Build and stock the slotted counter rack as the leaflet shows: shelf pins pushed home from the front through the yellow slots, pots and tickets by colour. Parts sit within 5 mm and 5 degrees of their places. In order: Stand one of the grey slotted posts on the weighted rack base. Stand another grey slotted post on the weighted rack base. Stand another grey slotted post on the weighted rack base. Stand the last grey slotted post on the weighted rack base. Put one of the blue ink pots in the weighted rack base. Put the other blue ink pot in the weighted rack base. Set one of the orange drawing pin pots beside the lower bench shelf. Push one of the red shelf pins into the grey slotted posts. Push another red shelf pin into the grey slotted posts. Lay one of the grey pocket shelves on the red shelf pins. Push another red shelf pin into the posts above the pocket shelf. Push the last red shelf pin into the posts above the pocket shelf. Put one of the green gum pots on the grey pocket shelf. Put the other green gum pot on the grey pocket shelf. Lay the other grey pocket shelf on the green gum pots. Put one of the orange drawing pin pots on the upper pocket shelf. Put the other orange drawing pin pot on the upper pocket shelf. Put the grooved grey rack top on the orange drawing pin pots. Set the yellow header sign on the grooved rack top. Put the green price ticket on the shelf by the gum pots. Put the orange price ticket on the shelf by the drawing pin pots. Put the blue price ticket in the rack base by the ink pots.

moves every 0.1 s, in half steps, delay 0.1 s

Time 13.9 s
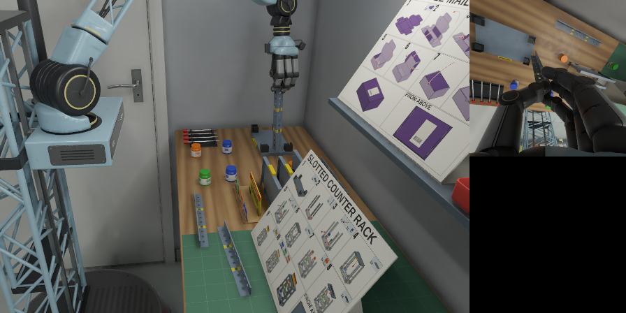C527 R544600598506599485551484416000t500494674i530496673m500513679r470496673e442484566

R492490549504434507500
R490492553504432507500
R491492554505430504500
R490490553505430504500
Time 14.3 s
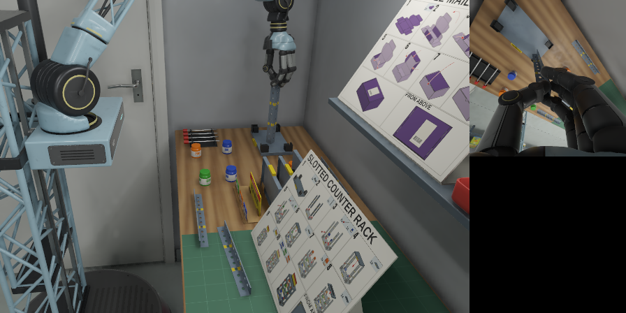C527 R542598609508599491585489448000t500493674i530496673m500513679r470495673e444483563

R490490553505430504500
R490492550504430502500
R492492549504434499500t500514493m500476489
R493490551504434499500
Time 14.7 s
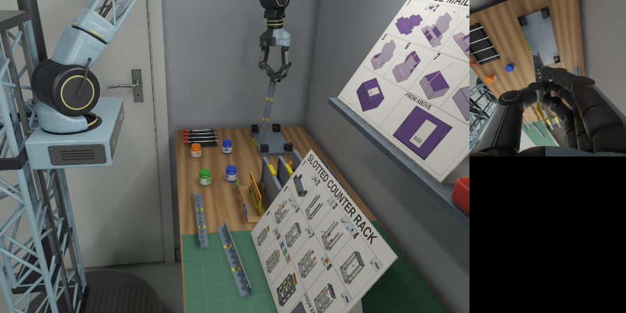C527 R540597618509600497599491489000t500493674i530496673m500513679r470495673e445483561

R496492551503432498500
R499496552503430498500
R502496552502430496500
R506496552503432493500
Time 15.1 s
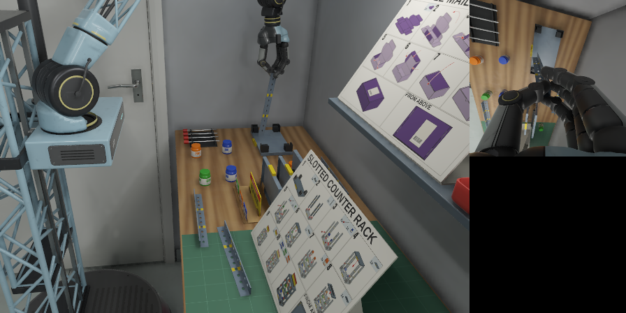C527 R539596630510599504590489542000t500493674i530496673m500512679r470495673e449484559

R509498552503434493500
R512498550503434493500
R512500550502432492500
R513500551500430490500
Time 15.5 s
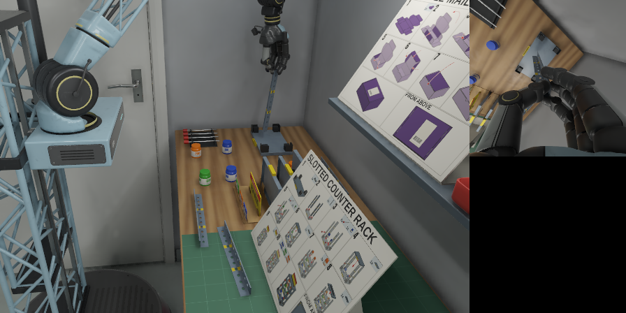C527 R541596641511599510560485578000t500493674i530496673m500512679r470495673e455488559

R510498554502430489500
R510500551502434489500t500514494i500499500m500475488
R511498545502438489500
R510500539502446489500
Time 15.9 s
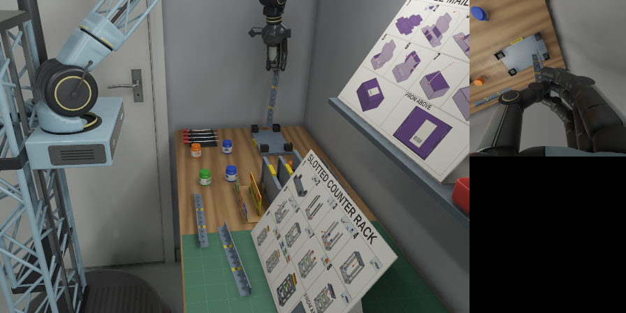C527 R543596652512598517516481597000t500493674i530495673m500512679r470495673e461493559

R507498532500458490500
R503498522500470493500
R503498515501480494500
R503498508
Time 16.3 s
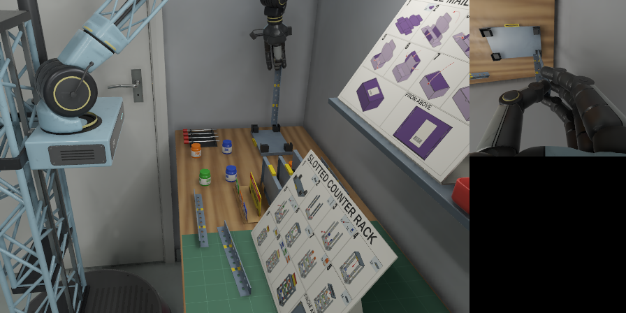C527 R545596658513597520487481597000t500493675i530495673m500512679r470495673e464495559

R501498502502496499500
Rm500474488r500499500
hold
hold
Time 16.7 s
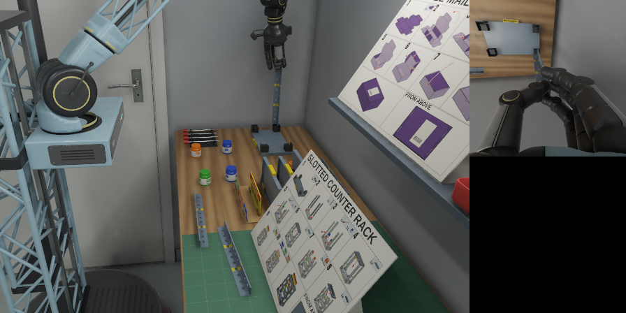C527 R545596659513597521484481597000t500493675i530495673m500512679r470495673e464495559

R500500500
R499502498500498500500
R501506497
R499508496500496500500t500515493i500499500m500473487r500499500
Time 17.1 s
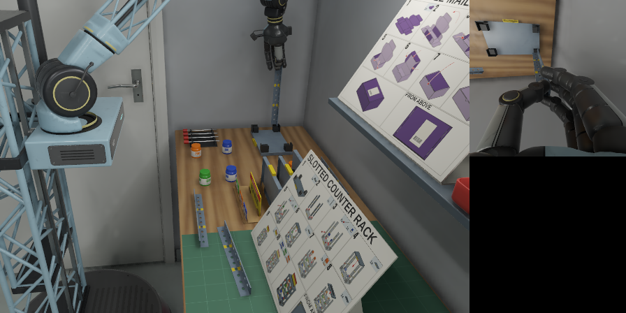C527 R545596659513597522483481597000t500493675i530495673m500512679r470494673e464495559

R499510496
R499510496500496500500
R498508497
R498504497500498500500
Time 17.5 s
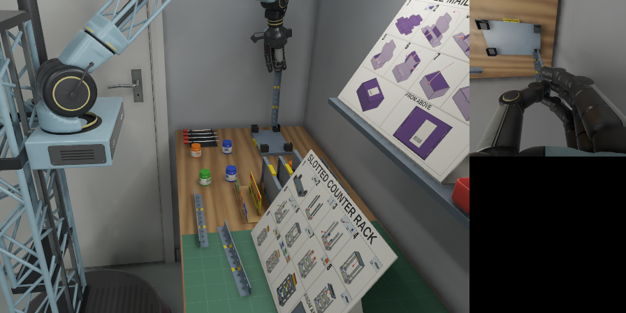C527 R545598658512597522481481596000t500493675i530494673m500512679r470494673e465496558

R499504498
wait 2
Rm500472486
hold
R501502502
R502500503
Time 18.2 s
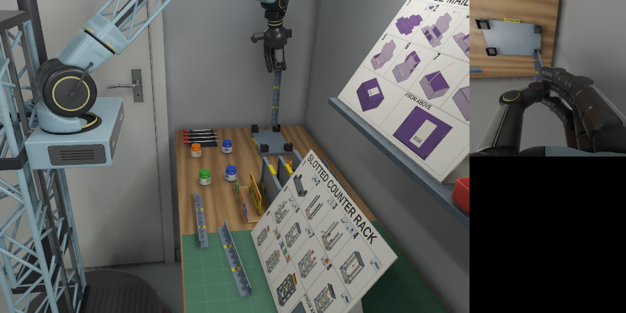C527 R545598658512597522480481596000t500493675i530494673m500512679r470494673e465496558

R504498507
R508496512
R511494517
R513494520
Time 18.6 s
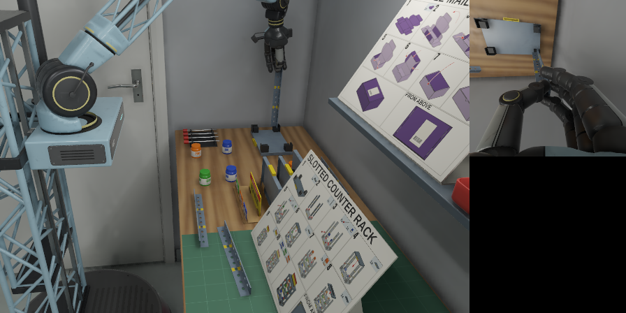C527 R546598660512597522480481596000t500493675i530494673m500512679r470494673e466498560

R512496518
R512502514
R507506507
R502508499
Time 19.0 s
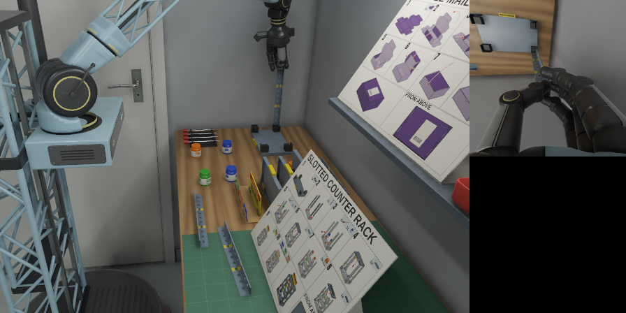C527 R548598663512597522480481596000t500493675i530494673m500512679r470494673e468501562

R494506487
R489504481t500514494m500471485
R489502481
R493500486
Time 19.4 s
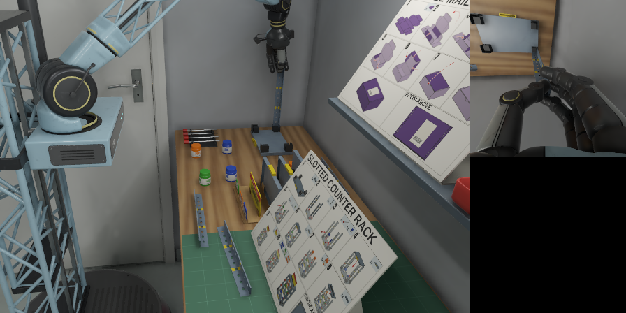C527 R547600661512597522480481596000t500493675i530494673m500512679r470494673e467499560

R496500493
hold
hold
hold
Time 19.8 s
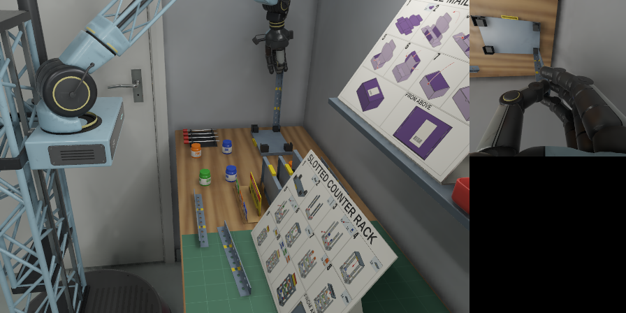C527 R547600660512597522480481596000t500493675i530494673m500512679r470494673e467498560

R499502498t500513494m500474487
R499504498t500511495i500501501m500476489r500501501
R500510500t500509496i500503501m500478490r500503501
R500512500t500508496i500503501m500480491r500503501
R500516500t500507497i500503501r500503501
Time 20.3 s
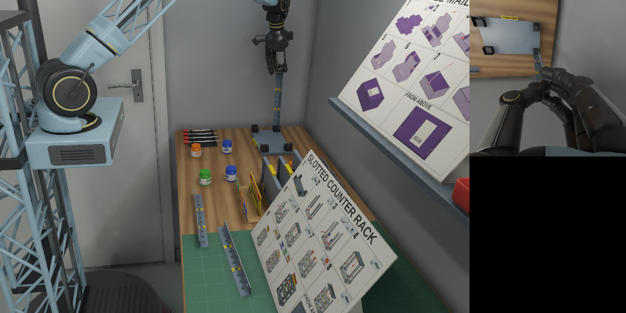C527 R546602660512597522480481596000t500492676i530496674m500512680r470495674e467499560

R499514498i500502501m500481492r500502501
R499510498t500507497m500482492r500502501
R502506499i500501501
Ri500501501r500501501
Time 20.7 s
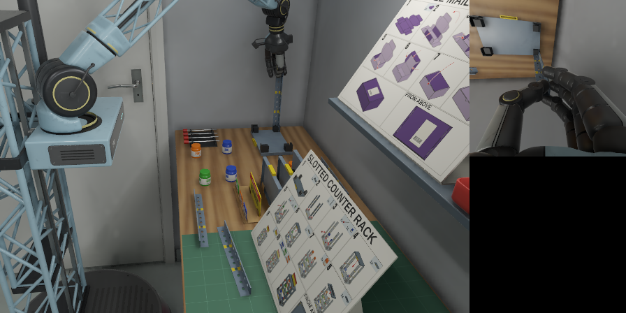C527 R546604660512597522480481596000t500492676i530498675m500512680r470497675e467499560

Rm500483493
hold
Rt500506498
Rt500505498m500487495
Rt500502499m500495498
Rt500499500m500501500
R500502500i500501500r500501500
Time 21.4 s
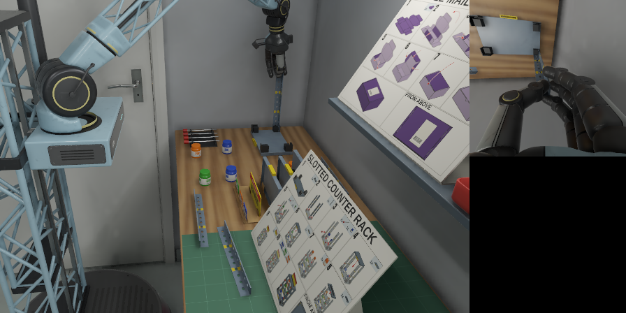C527 R547604660512597522480481596000t500491676i530499676m500513680r470498676e468500560

Rt500499500i500502500r500502500
R500498500t500499500m500500499
Rt500497499i500504500m500502499r500504500
Rt500492500i500510501m500505499r500510501
Rt500489500i500514502m500507499r500515502
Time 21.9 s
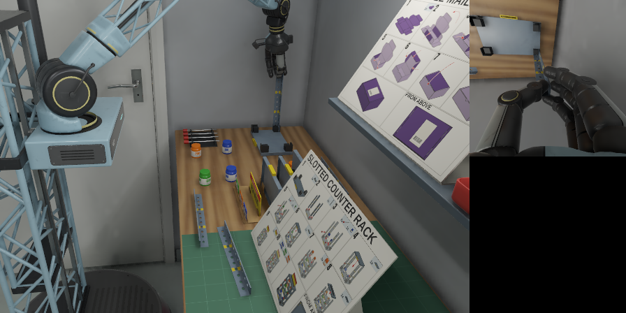C527 R547604660512597522480481596003t500489675i530502676m500515679r470501675e468500560

Ri500514502m500505499r500514502
Rt500495500m500501499r500510501
Ri500505501r500505501
R500498500
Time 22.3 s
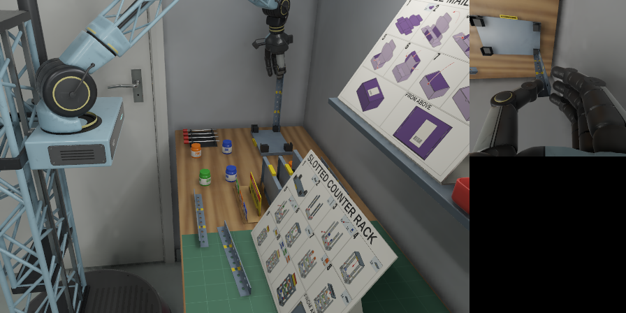C527 R547604660512597522480481596017t500480676i530516678m500520678r470516677e468500560

R500490500m500499500
R501480497i500501500
R502470492500502500500
R507468481500506500500
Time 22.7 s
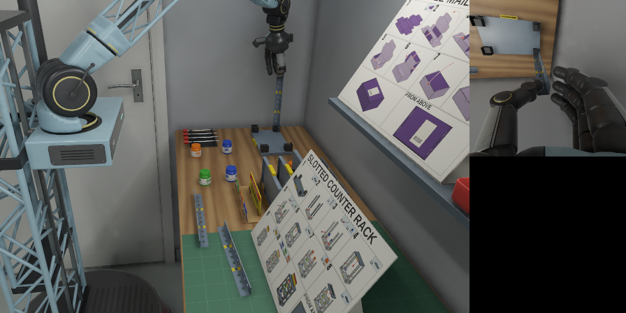C527 R547602660512597522480481596017t500479676i530518678m500519678r470518678e467498560

R515480458500514500500
R524498433501522502500
R534524404502532503500
R540544388502538503500
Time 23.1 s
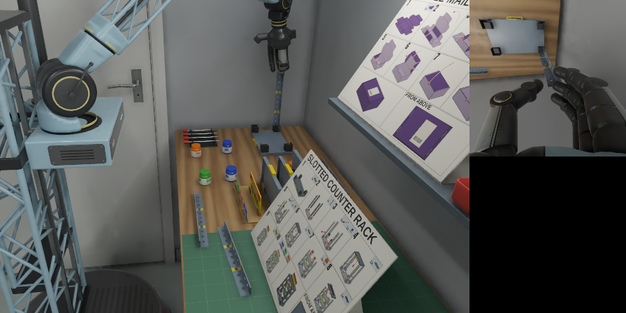C527 R551599650514597521492480598017t500479676i530518678m500519678r470518678e466494554

R541554383502540503500
R541554385503540501500
R541554383503540501500
R542556380503542501500
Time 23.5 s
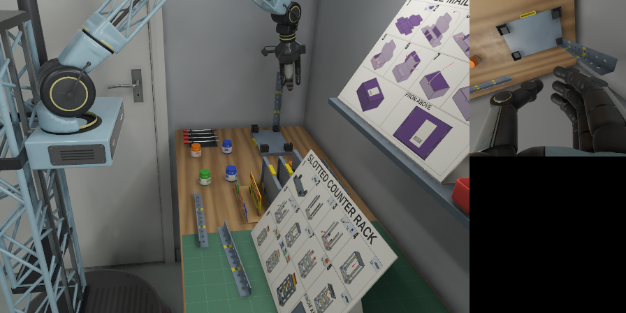C527 R559610626518597518520478596017t500479676i530518678m500519678r470518678e467491546

R543558374504542502500e510498476
R542558377504542502500e514502478
R543554382504540499500
R542554384504540499500
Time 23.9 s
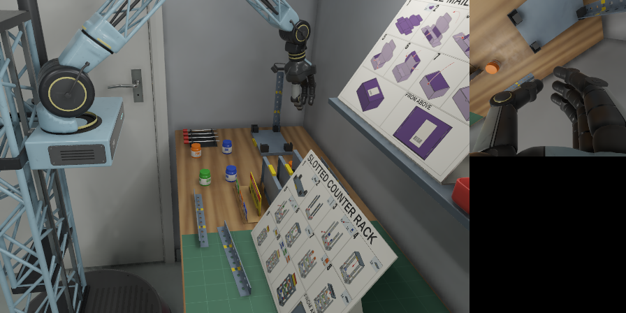C527 R568622601522596515547476585017t500479676i530518678m500519678r470518678e470491541

R541556383504540499500
R542556380504540499500
R540556381506540498500
R541554385506540498500
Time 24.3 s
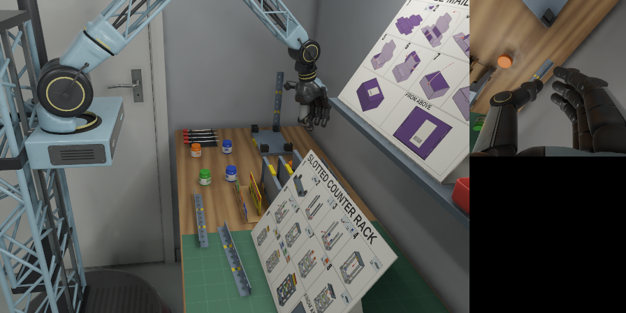C527 R576632580525596512567473570017t500479676i530518678m500519678r470518678e474493536

R540554384506540498500
R542556380508540497500
R542560377508542497500
R542558377508542497500
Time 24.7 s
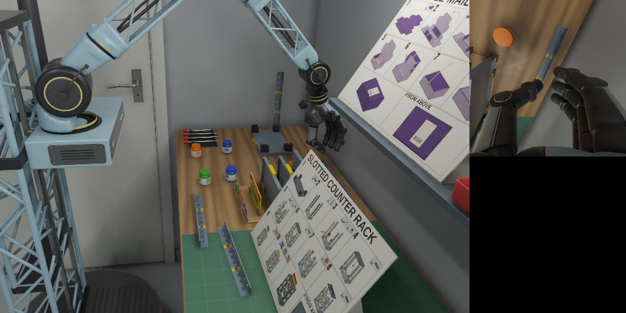C527 R586645553530595509585469543017t500479676i530518678m500519678r470518678e484500527

R536550393508536497500
R532540411507530496500
R524528435505522497500
R515520458503514498500
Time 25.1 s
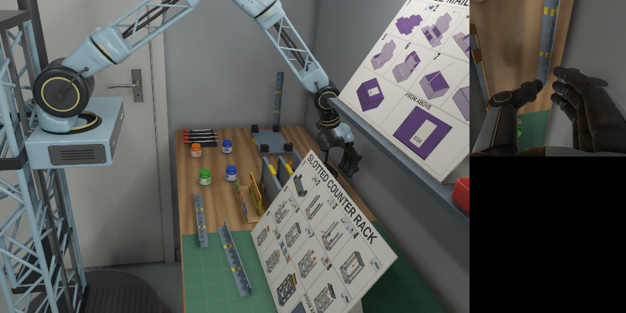C527 R593654532533594506592466519017t500479676i530518678m500519678r470518678e490507520

R507510478
hold
hold
hold
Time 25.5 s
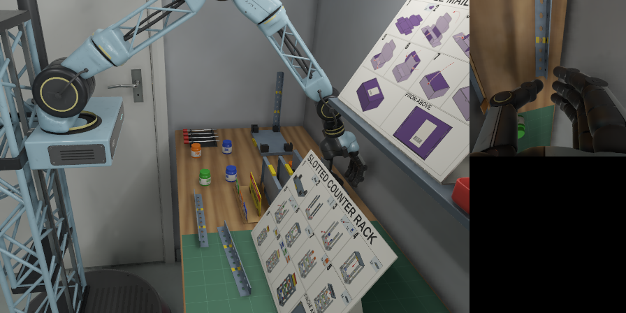C527 R595656528534594506593466515017t500479676i530518678m500519678r470518678e491508518

R506508501
R509518503500502500500
R513534505
R515542504
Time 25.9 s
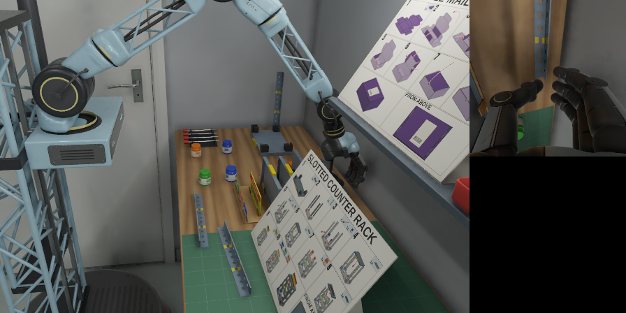C527 R596659529534594506593466515017t500479676i530518678m500519678r470518678e493511519

R514542503
R507538503
R504524502
R500516500
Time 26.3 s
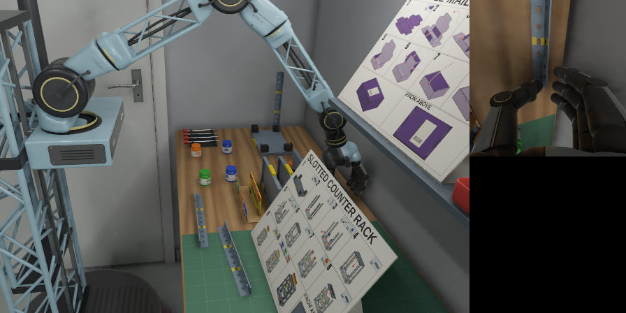C527 R598667530534594506593466514017t500479676i530518678m500519678r470518678e497517520

hold
hold
Rt500500501i500498500m500498500r500498500
Rt500503501i500495500m500495500r500495500
Rt500503501m500495500
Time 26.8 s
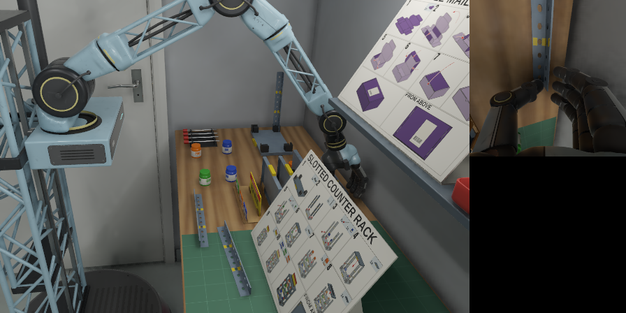C527 R598668530534594506593466514014t500481675i530518678m500518678r470517678e497517520

Rt500504500i500495500m500495500r500495500
Rt500498500i500495500m500495500r500495500
Ri500495500m500495500r500495500
Ri500495500m500495500r500495500
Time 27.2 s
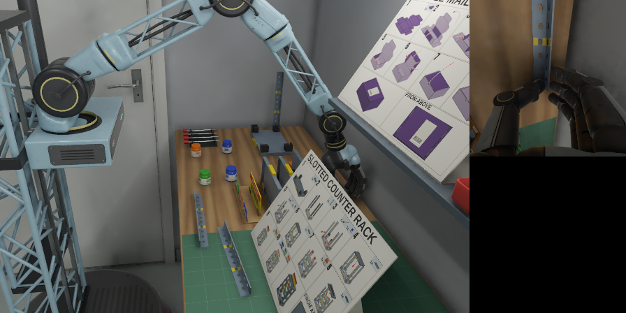C527 R598668530534594506593466514005t500483675i530512678m500512678r470511678e497517520

Rt500501500i500499500m500499500r500500499
Rt500505499i500499499m500499499r500500499
Rt500506498i500498498m500498498r500500499
Rt500505499r500499500
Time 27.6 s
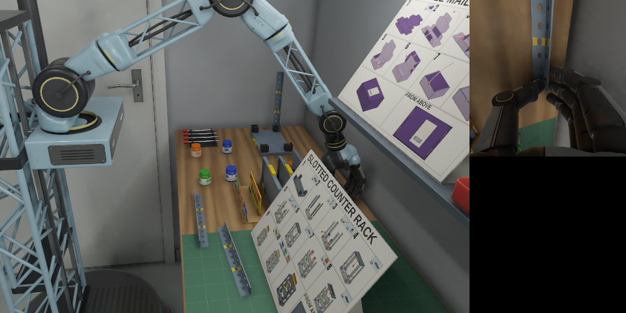C527 R598668530534594506593466514003t500484675i530510678m500510678r470509677e497517520

Rt500504499
Rr500499500
Ri500498499
Ri500497499m500497499
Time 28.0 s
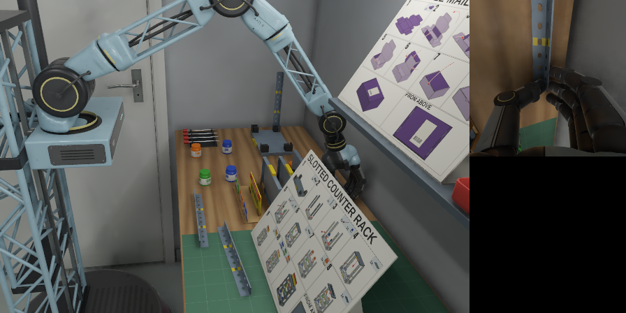C527 R598669530534594506593466514000t500486675i530510678m500510677r470508677e497518520

Rr500499500
hold
R500496500
R499488503
R499470506
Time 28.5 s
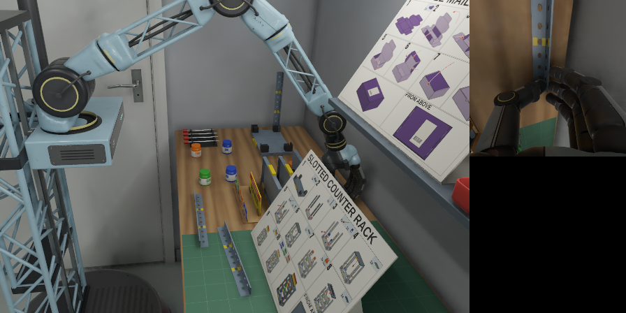C527 R598668530534594506593466514000t500486675i530509677m500509677r470507677e497517520

R497450509
R494428516
R491408526
R487394538
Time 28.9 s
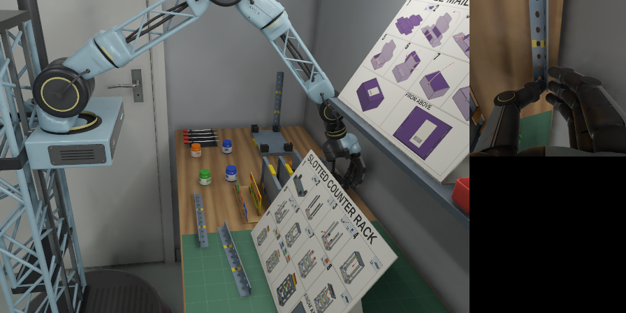C527 R598657532534594506593465514000t500486675i530509677m500509677r470507677e493511521

R484394547t500503499i500499500
R484400554i500499500
R483404564e446454549
R480410574t500503499
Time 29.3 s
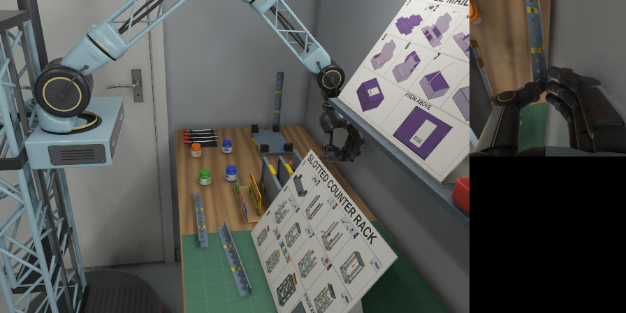C527 R594634544534594506593465515000t500487675i530507677m500510678r470507677e480497529

R480418581
R481426586r500499500
R479434594m500496499
R476442603
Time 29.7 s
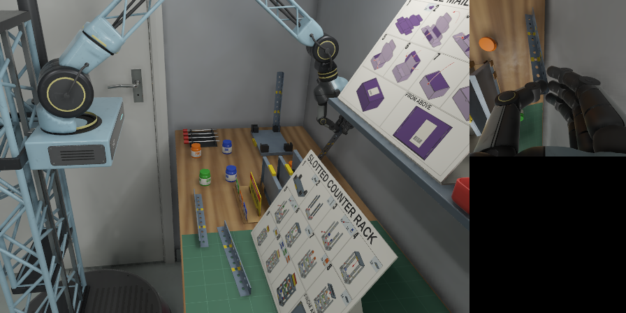C527 R590620558534594506593465514000t500487675i530507677m500510678r470506677e472491536

R477454605
R479464604t500503499
R481472607
R484482598
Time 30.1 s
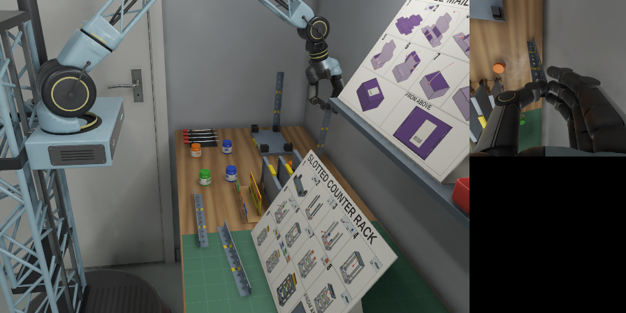C527 R585610582534594506593466515000t500487675i530507677m500510678r470507677e464490549

R489490580i500499500m500495498r500499499
R492496556
R494498533
R497500517
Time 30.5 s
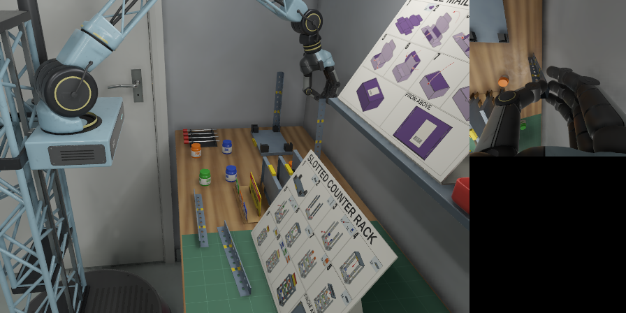C527 R583609595534594505593466515000t500488675i530506677m500510678r470506677e462492556

hold
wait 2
R500498500t500508497i500497499m500492497r500497499
Rt500515493i500493497m500488495r500493498
R500496500t500519490i500491496m500485493r500491496
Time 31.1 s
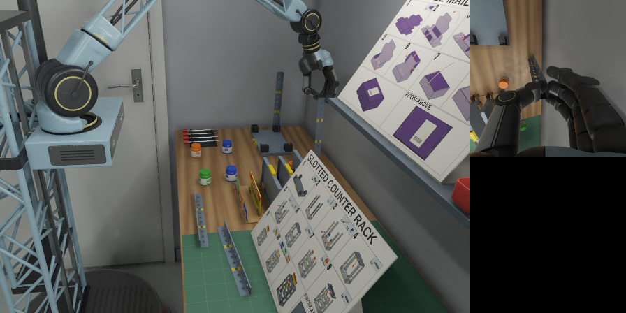C527 R583609596534594505593466515000t500489674i530504676m500510678r470505676e462492556

R500494500t500518491i500494497r500493497
R500486500i500496498m500483492
R498480501m500481492
R492468506i500499500
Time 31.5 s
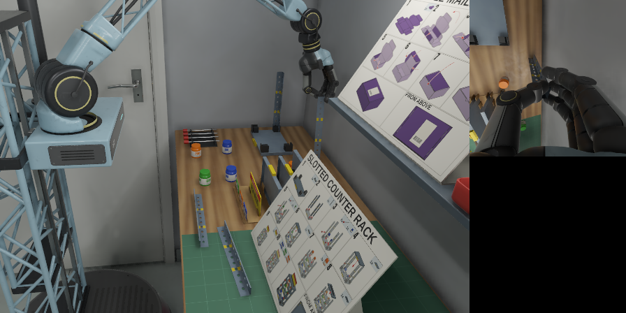C527 R583607596534594506593466515000t500491673i530497673m500511679r470502675e461491556

R482458510499500503500
R471446517496500505500
R462442526496500508500
R446448539495500511500
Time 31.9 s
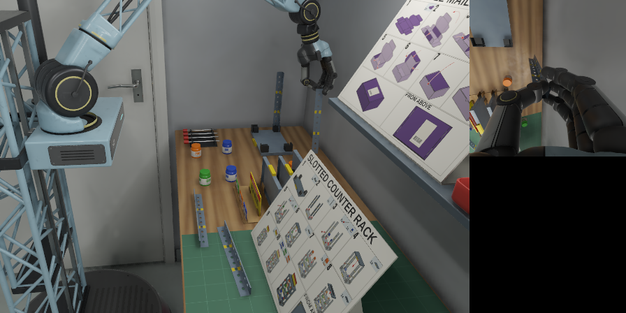C527 R579598599532595504593468515000t500491673i530496673m500511679r470502675e457487556

R435462547495500511500m500480491
R432480549493500512500
R435494547495500511500
R446510539495500511500
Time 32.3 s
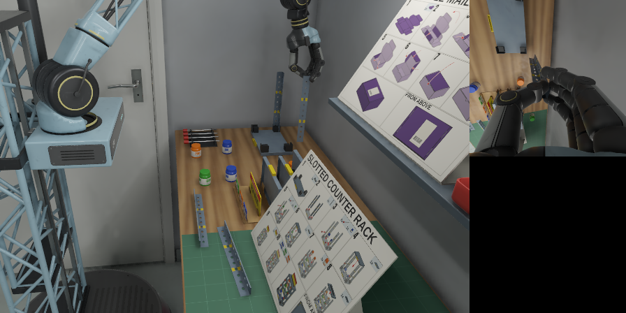C527 R566592608525597501596475516000t500491673i530496673m500511679r470502675e450485559

R455518530497500509500
R470518523497500507500
R480512513
R492506506t500516492m500479490r500496499
